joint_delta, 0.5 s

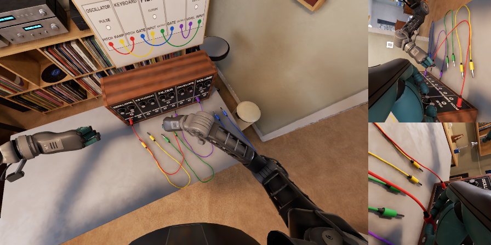R joints 24 22 -46 120 -144 68 130, 452 36 944, 57 6 -82, -12 99 -1, 3, tips 18 33 107, 18 58 108, 6 45 63, -10 43 55. L joints 85 112 -89 136 128 -45 -107, 382 329 1078, 65 -10 -75, 14 99 -1, 14, tips 17 -27 107, 17 -67 108, 6 -43 75, -10 -40 66. Torso joints 457. Base. Head -5 68. Camera 217 -5 1516, 37 -3 -93, -8 -100 0

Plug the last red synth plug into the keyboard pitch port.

R622394393326570446455497t501513493i502488494m500499501r500499500 L500501499501501501499501t500500500i500500501m499500499r500500500
